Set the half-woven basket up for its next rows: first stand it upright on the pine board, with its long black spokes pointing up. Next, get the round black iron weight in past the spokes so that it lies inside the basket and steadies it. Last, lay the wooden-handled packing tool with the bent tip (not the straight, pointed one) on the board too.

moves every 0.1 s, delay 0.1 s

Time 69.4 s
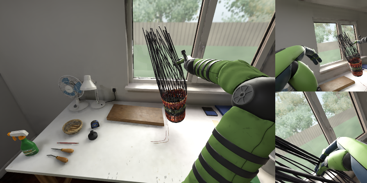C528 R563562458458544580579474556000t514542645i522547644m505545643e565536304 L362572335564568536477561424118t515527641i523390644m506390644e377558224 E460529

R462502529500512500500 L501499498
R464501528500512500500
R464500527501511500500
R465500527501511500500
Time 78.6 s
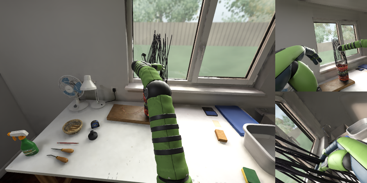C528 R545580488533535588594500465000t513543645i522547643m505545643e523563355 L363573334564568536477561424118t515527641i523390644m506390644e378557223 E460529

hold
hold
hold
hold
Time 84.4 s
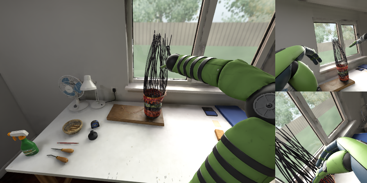C528 R546563443462547580590500543038t515515648i524570646m506565645e570537295 L362573335564568536477561424118t515527641i523390644m506390644e377558224 E460529

Rt501464496i500539499m500540500
Rt500471494i500527497m500529499
Rt500480494i500513497m500521497
hold
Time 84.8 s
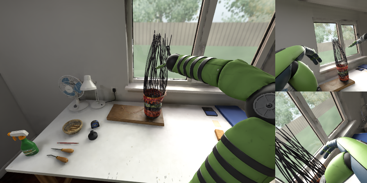C528 R546563443462547580590500543116t515476643i524609645m506605645e570537295 L362573335564568536477561424118t515527641i523390644m506390644e377558224 E460529

hold
R492503501500497498500t500502501i500498500m500498499
R483507503500494495500t500509502i500492500m500491500
R467515508499489491500t500512502i500488500m500488500
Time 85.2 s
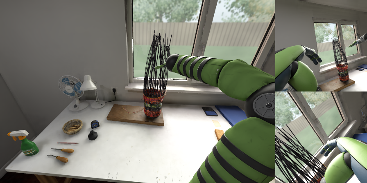C528 R544564443461548579589498545116t515475642i524607644m506606644e569536295 L362572335564568536477561424118t515527641i523390644m506390644e377558224 E460529

R455521511499485487500t500510504i500489500m500488500
R444528512499481484500t500511501i500489500m500488500
R438531512499479483500t500515501i500488500m500488500
R435534510499477483500i500488500m500488500
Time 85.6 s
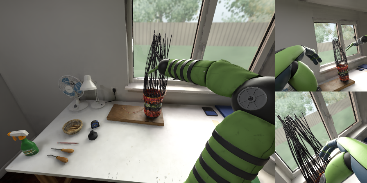C528 R526573447455556570577485562083t516492645i524591644m506590644e565536302 L362573335564568536477561424118t515527641i523390644m506390644e377558224 E460529

R434536509499477483500t499505499i500488500m500488500
R435538506499476484500i500488500m500488500
R435539504499476484500t500505498i500490500m500495500
R436540501499476484500t500506501i500495500m500495500
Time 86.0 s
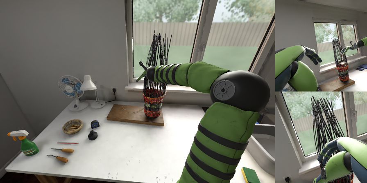C528 R504587449450566556553473580064t515497644i524576644m506576644e557537312 L363573335564568536477561424118t515527641i523390644m506390644e377557224 E460529

R436540500499476484500t500510502i500497500
R436541498499476485500t500504501i500497499m500497499
R437542498499476485500t500514502i499491498m500492498
R437543496499476485500t500502500i499500500m501500500
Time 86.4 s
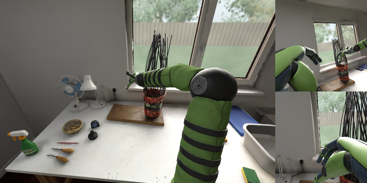C528 R482602448450576541523466591050t515506646i524571643m506572643e549539322 L363573334564568536477561424118t515527641i523390644m506390644e378557224 E460529

R438544495499476485500t500502500i500501500m500500501
R439544494500476485500i501505501m500504501
R441545493500476486500
R441546492500475486500
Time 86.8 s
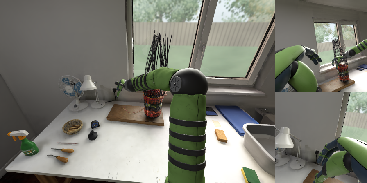C528 R461618446455585526490466593050t515508646i524573644m506573644e537543333 L363573334564568536477561424118t515527641i523390644m506390644e378557223 E460529

R442548491500475486500
R442548491500475486500
R444550490500476486500
R445552488501476486500
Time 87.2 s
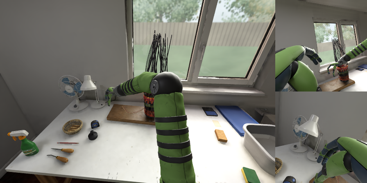C528 R442635442464592514458471586050t515508646i524574644m506573644e523550342 L363573334564568536477561424118t515527641i523390644m506390644e378557223 E460529

R447554486501475486500
R449555485501475486500e449534521
R452555485501476486500e447537518
R456553484501478487500e451537515
